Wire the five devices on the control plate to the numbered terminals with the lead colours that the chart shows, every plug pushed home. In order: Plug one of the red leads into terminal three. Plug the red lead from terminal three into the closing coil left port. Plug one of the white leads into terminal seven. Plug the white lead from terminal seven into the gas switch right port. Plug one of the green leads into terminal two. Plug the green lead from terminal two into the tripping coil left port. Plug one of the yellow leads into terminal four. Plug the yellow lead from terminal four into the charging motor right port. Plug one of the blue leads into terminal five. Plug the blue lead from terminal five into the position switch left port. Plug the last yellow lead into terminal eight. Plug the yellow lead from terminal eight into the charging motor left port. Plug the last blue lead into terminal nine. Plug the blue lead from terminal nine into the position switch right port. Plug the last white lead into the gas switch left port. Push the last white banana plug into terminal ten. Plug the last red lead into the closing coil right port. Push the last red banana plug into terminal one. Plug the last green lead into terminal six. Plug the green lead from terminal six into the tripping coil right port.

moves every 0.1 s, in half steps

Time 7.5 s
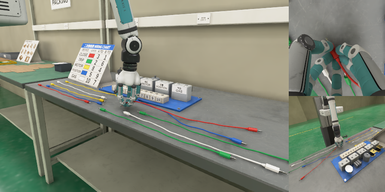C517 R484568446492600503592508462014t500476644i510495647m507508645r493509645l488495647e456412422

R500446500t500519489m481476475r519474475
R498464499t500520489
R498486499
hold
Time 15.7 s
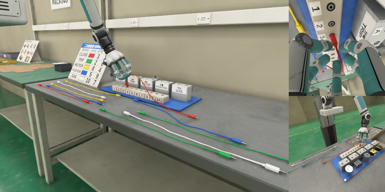C517 R474549506551586492586449498033t500472644i521493646m514518646r486519646l477493646e419416453

R503454478480470508500i507498500r495507500l495498501
R516460467477470511500r499502500
R526468460476472510500t500500501m501501500r501499500l500499500
R534474456477472511500t500501500
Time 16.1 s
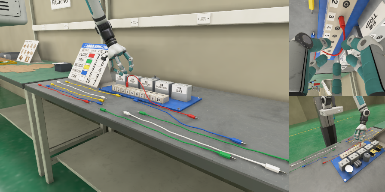C517 R478541499547587489587457525041t500470646i525492646m516521647r484523646l474492647e421408448

R538480454476472513500t500502500
R541482453478472514500t500503500
R541488453478472514500
R544490453480470515500
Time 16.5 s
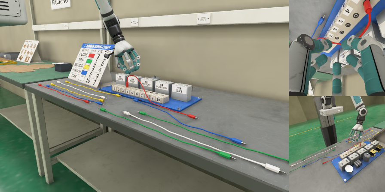C517 R486538490541590484582472549038t500473646i526492646m516522646r484522646l474491646e427404443

R544492453480470515500
R545492451481470516500
R544496453484470516500
R545498451484470516500
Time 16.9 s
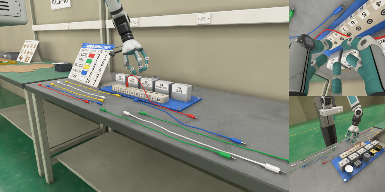C517 R496538480534592480571488570038t500473646i526492646m516522646r484522646l474491646e433403438

R547498452486470517500
R547498452486468517500
R547500452487468518500
R547502452490468517500
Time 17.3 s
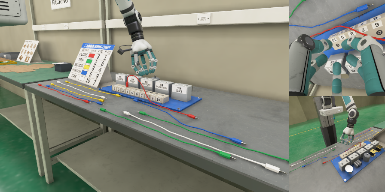C517 R506538470527594478553505585038t500473646i526492646m516522646r484522646l474491646e440404433

R548504450490466517500
R548504450491466516500
R547506452493466517500
R547506452496466517500
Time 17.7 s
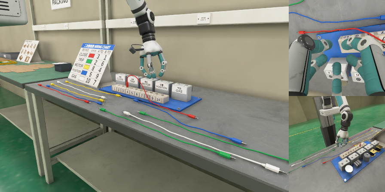C517 R516539460520596479529515595038t500473646i526492646m516522646r484522646l474491646e448406427

R547508452497464515500
R545510454497464515500
R545510454497464515500
R545512454498464513500
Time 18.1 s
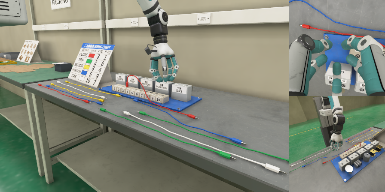C517 R526542450515597481501519598038t500473646i526492646m516522646r484522646l474491646e455410421

R545514454501464513500
R544514455502464511500
R543518454502464511500
R541520456501462508500
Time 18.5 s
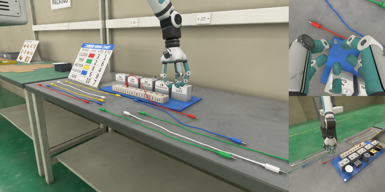C517 R535546440510598485473517595038t500473646i526492646m516522646r484522646l474491646e461415415

R539522459501462508500
R540524462504462508500
R537530462504462508500
R532534466504462505500
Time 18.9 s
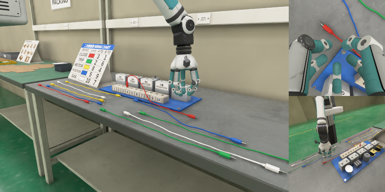C517 R544552433507599490446512583038t500473646i526492646m516522646r484522646l474491646e467423409

R523538475504464505500
R514540483504466505500
R506526492502478504500
hold
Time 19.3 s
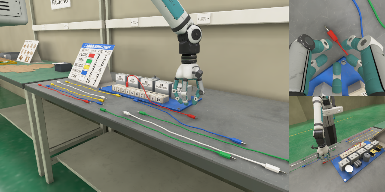C517 R547559430505600493430508571038t500473646i526492646m516522646r484522646l474491646e470431406

hold
hold
hold
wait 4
R507528487501498498500
